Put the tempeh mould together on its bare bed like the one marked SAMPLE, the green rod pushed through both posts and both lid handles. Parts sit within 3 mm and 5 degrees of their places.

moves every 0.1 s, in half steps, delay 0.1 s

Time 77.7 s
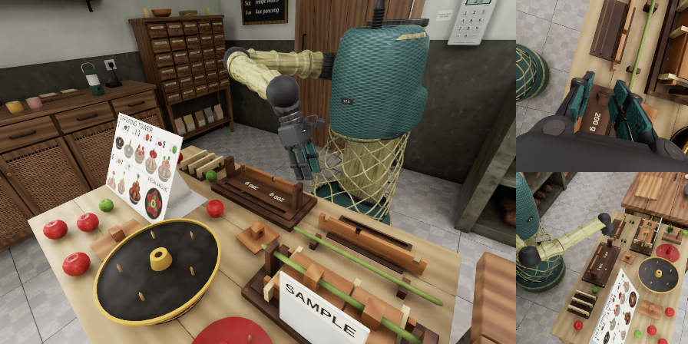C532 R536594391530592475435501424036e482534516

R584504404
R584510404
R581520408
R573538416
R559556430
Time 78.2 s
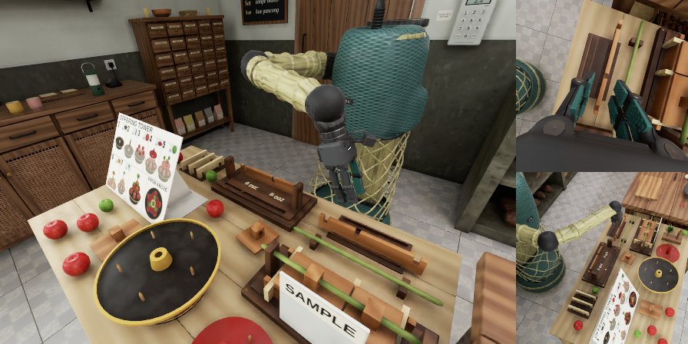C532 R558596366531592476435502424036e503538491

R538560456
R515552480
R501528497
R498510501
hold
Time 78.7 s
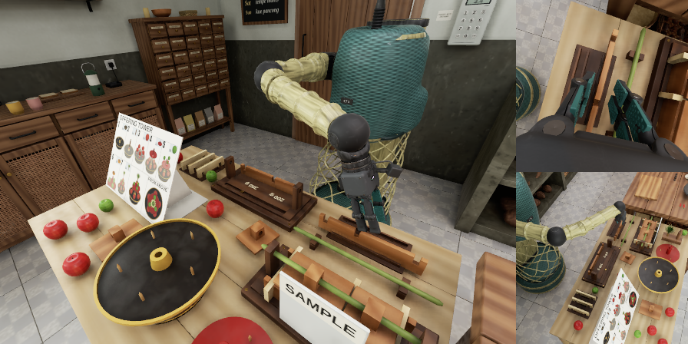C532 R565608358530592475435501424036e509544486

hold
R498518501
R498538501498500501500
R500554500
R500558500
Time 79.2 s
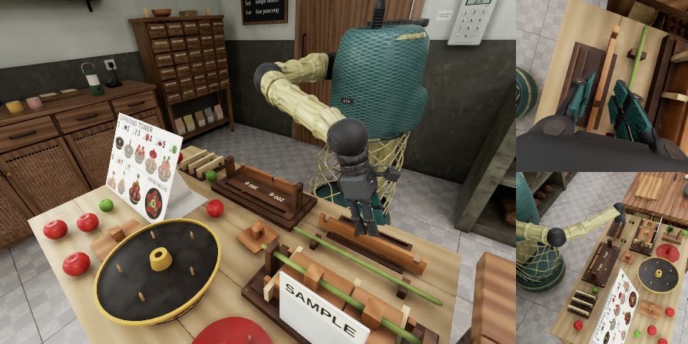C532 R565613358530592474435500424036e508548486

R500548500
R500532500
R500516500
hold
hold
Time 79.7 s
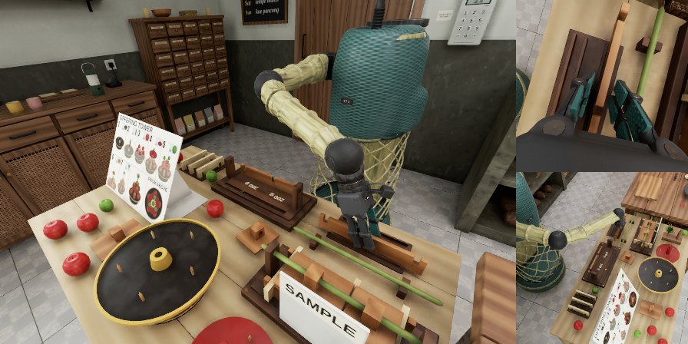C532 R565623358530592474435500424036e509552485

R499500503500500500464
hold
R500500500
hold
hold
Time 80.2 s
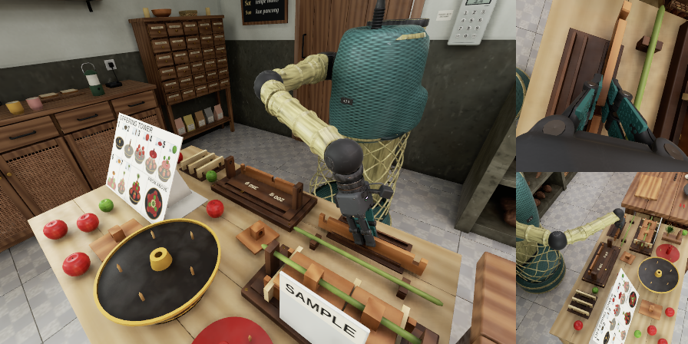C532 R565623358530592474435500424012e509552486

R500498500
hold
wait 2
R500480500
R500458500500502500500
R497428503500514500500
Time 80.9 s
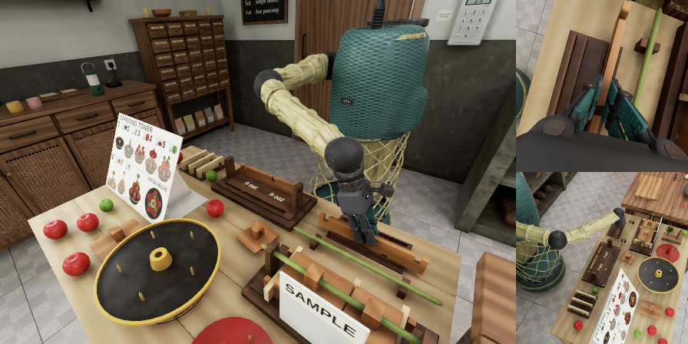C532 R565619358530592474434500425012e508550486

R494412506500532500500
R487410511500548500500
R480422515502560499500
R468438519501566497500
R465450522501568497500
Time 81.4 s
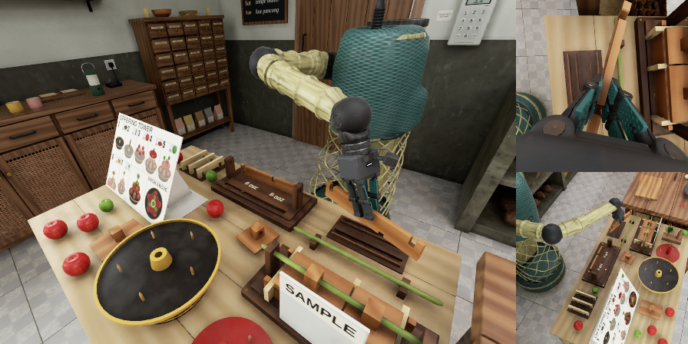C532 R560598361516592464407501462012e505528492

R460460526502568499500
R459468529502568499500
R459476529502568499500
R457482529502568499500
R457486529500568500500
